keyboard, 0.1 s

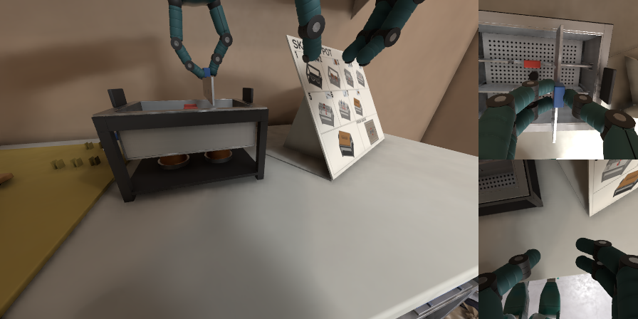R 107 -37 208, -4 98 19, 98 0 19, 40, tips 0 -29 145, 12 28 147, -12 28 147. L -63 -27 344, 6 98 17, 95 -11 30, 7, tips 0 13 145, 12 -12 147, -12 -12 147. Base. Camera 179, 0 43 90, 100 0 0

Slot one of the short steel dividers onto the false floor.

R> x1 L> d1 f2 x7
